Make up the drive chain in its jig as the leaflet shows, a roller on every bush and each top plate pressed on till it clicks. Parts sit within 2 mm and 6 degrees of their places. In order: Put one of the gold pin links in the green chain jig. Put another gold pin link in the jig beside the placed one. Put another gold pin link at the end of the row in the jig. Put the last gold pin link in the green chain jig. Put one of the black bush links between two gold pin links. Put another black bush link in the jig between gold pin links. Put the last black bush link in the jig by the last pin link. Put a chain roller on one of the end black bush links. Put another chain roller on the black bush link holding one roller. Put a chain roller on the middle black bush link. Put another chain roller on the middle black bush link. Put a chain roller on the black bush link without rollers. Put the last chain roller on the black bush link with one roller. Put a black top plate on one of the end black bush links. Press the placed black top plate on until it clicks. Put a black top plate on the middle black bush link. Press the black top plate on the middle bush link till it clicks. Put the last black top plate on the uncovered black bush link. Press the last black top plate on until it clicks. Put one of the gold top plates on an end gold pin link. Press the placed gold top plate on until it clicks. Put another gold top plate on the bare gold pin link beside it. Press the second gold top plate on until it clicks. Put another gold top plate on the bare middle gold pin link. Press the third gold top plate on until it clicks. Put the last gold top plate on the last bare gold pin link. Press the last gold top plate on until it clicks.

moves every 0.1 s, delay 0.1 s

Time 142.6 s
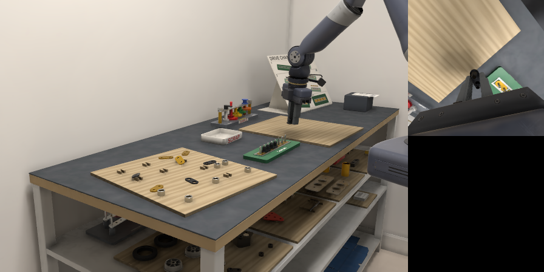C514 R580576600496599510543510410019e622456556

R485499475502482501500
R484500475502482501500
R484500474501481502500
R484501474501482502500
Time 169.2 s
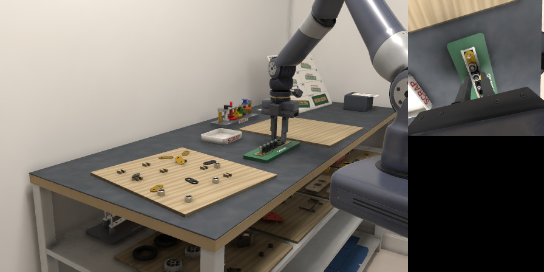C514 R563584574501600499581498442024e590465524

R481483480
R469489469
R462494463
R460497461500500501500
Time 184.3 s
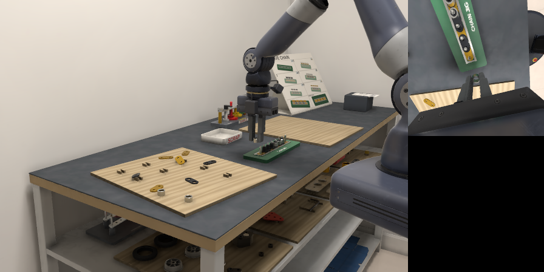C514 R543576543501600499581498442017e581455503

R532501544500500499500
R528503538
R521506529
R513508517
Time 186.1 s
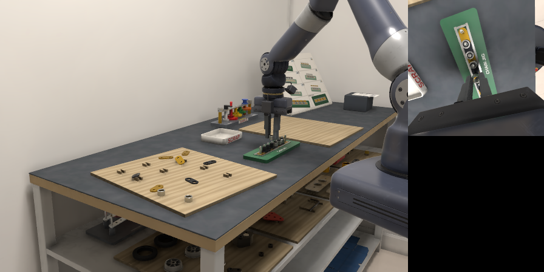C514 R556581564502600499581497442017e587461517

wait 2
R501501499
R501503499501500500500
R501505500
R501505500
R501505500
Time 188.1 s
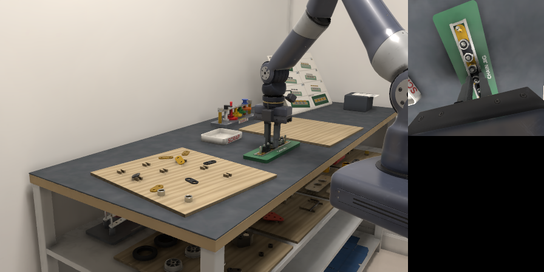C514 R556587564502600499581498442024e585464520

hold
R501495499
R501488499
R498483496
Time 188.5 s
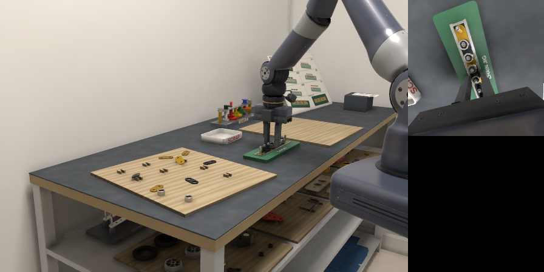C514 R557586564502600499581498442024e586463519

R495480491
R488482480500500500506
R479487467
R473493458
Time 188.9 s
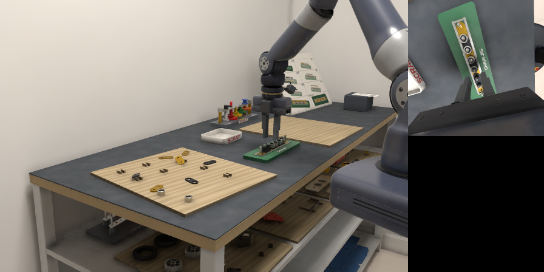C514 R554579560501600499581498442029e586459514

R470497455
R470499454
R470500454500500501500
R470500454
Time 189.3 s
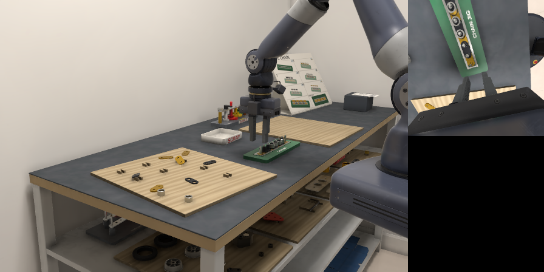C514 R540577538502600500581498442030e579454500

R470500454
R471499455
R471499454499500501500
R471499454
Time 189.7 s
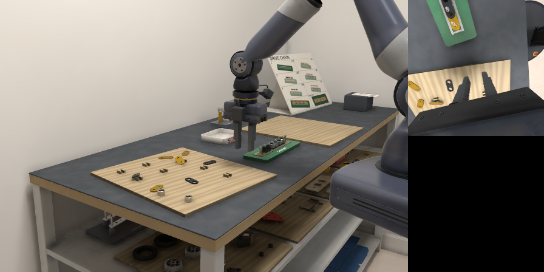C514 R528578518501600500581499442030e573454490

R470500454
R471500455
R470499454
R471499454500500501500
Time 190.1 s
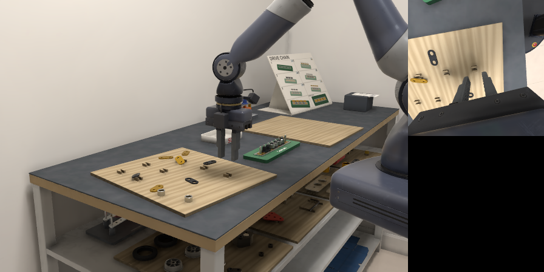C514 R517578500501600500581499442030e568455483

R471499454
R471500456
R471501456499500501500
R475504460
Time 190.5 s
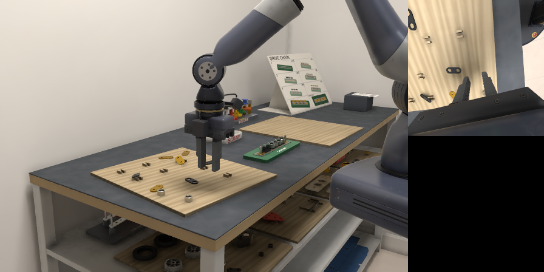C514 R503578477501600501581500442030e560459470

R479508467
R486511477
R493510488
R498507496
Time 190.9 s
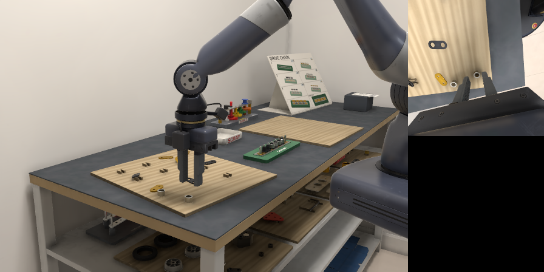C514 R495581465501600501581500442030e555463465

R500503499
hold
hold
hold
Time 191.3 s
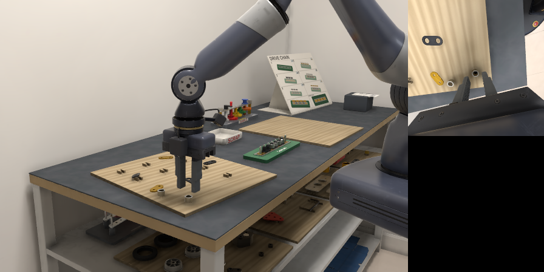C514 R495583463500600500581500442030e554465465

hold
hold
R502499501
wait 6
R500505501
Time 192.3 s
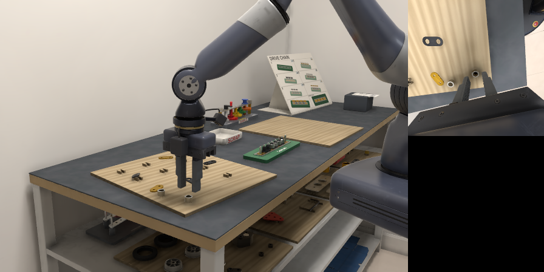C514 R495583464500600500581500442030e554464465

R500510501
R501512501
R501512500
R501510500
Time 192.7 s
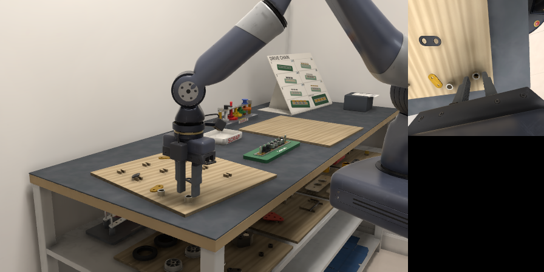C514 R495587464500600500581500442030e552467465

R500505500
R501502500
hold
hold
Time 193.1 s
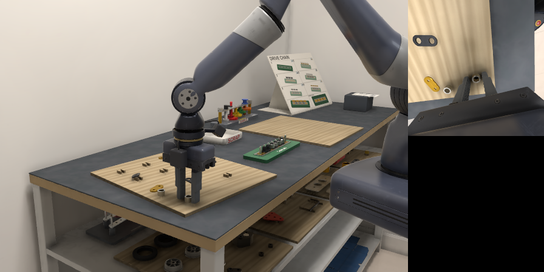C514 R494590464500600500581500442030e551468465

R501499500500500500470
hold
hold
hold
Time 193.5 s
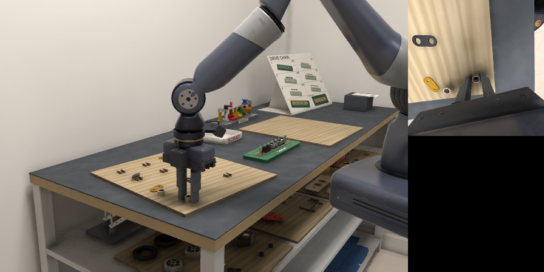C514 R495590464500600500581500442019e551468465

hold
hold
R501493501
R502485501
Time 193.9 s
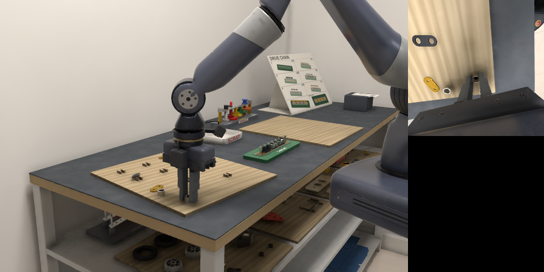C514 R495590464500600500581500442017e551468465

R504476505
R508471511
R517476524
R524485536
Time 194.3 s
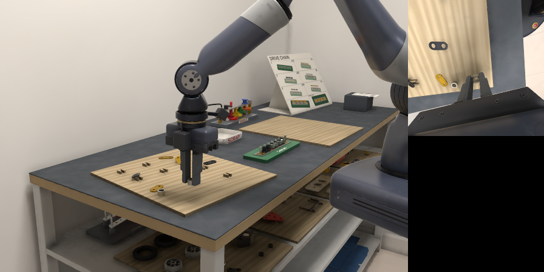C514 R497579467500600500581500442017e556463466

R528492543
R529496544
R529499543
R530499544
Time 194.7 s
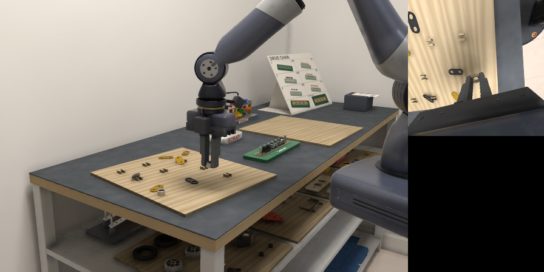C514 R509577488500600499581500442017e565456477

R530499544501500499500
R530499544
R529500543500500499500
R530500544
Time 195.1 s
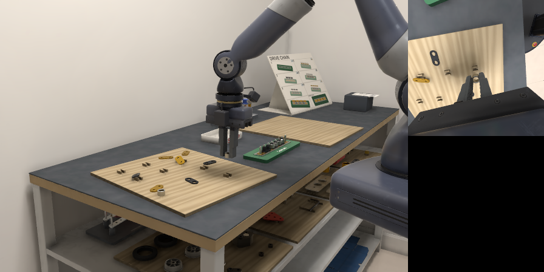C514 R521577508501600499581499442017e571454487

R530499544
R530499544
R529499543501500499500
R529499543
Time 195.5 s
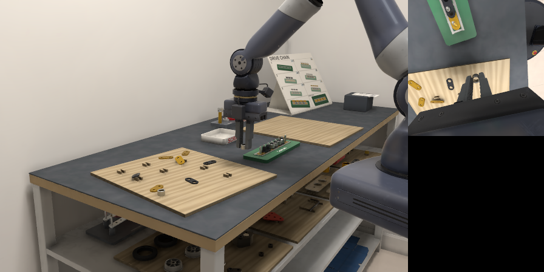C514 R532577525501600499581499442017e576454494

R530499544
R530500543
R529501542
R528502541
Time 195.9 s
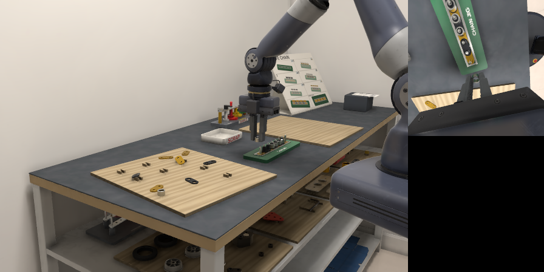C514 R544577545501600499581498442017e581455504

R524504534
R519506526500500499500
R511507515
R504508506
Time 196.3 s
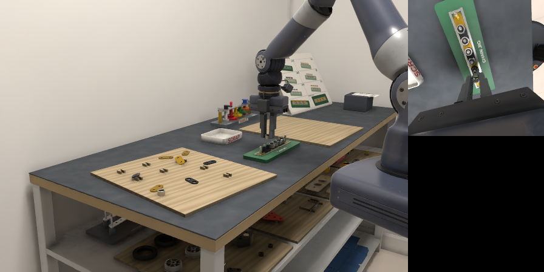C514 R552579559502600499581498441017e585458512

R501505501
R501501500
hold
hold
hold
